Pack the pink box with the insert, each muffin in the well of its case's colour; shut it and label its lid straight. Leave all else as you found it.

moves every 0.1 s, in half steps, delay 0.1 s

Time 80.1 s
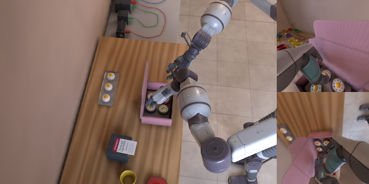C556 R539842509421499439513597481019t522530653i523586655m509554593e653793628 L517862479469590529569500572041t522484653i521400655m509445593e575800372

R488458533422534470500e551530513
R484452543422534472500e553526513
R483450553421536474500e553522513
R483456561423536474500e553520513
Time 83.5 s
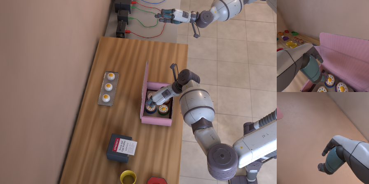C556 R528813578410538524457412478019t522530653i523586655m509554593e684811633 L517847470472589535576499565025t522474653i522410655m509445593e582789355

R490534388438504501500 L496398432506524502500t500501500i500502500m500501500e557448403
R490534390438502501500 L494398432506522504500t499497500i500504500m500500501e559454409
R488530388438504503500 L493400444506522504500t499497501m500500501e556458425
R488534388438504501500 L494414460506524502500t500496500e547466441
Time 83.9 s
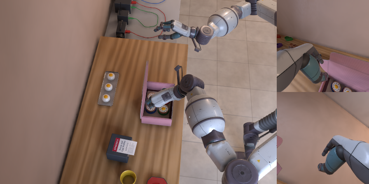C556 R526819555410544507458411517019t522530653i523586655m509554593e672834621 L516826457476587542586499552023t521473653i522413655m509446593e593780337

R488532386438504503500 L491428488506524502500t500498500i500503500
R488536388438504501500 L489446513506522502500t501494499i501508499m500500497
R488538390438504501500 L486466547506522502500t500500501i500501500m499500500
R488534390438504501500e463606372 L484478571506522504500t500500501i500498500m500500501
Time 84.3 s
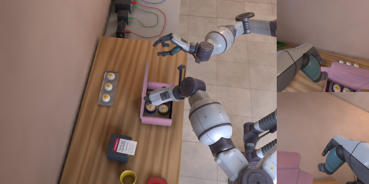C556 R524825531410543489459427554019t522530653i523586655m509554593e661858599 L515813456482585549593498537016t522469653i523418654m509446591e596776334

R490538388438504503500e469596367 L483494595506522504500
R490536388438504503500e475586363 L484504609506522504500e451504565
R490538388438502501500e482580357 L484508615504522502500t500500499e448506571
R490534388440502501500e490570354 L486506607504520502500e454508569
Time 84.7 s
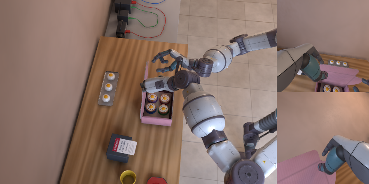C556 R522832509409534474461457581019t522530653i523586655m509554593e656875572 L512812475489583554597499522019t521470654i523415655m509446593e587777346

R490536390440502501500e497560358 L488506583504516502500e467510554
R491532398444504503500e499546368 L493504552504510502500e480508535
R494524422458504502500e501530404 L497502524e491504517
R497516448472502499500e493510450
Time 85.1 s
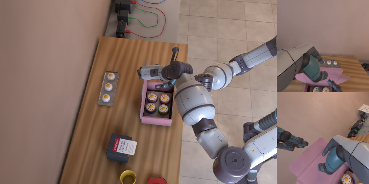C556 R520838487409520465462492592019t522530653i523586655m509554593e656885546 L510813490494582556599499512019t521470653i523415655m509446593e581778354

R499508476e491500488
Re494498502 L500502502
R500504502500500500500
hold
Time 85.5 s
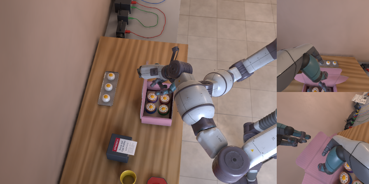C556 R520840482409518463463500593019t522530653i523586655m509554593e655885544 L510813490493582557599499513019t521470653i523415655m509446593e581778354

hold
hold
hold
L500498500
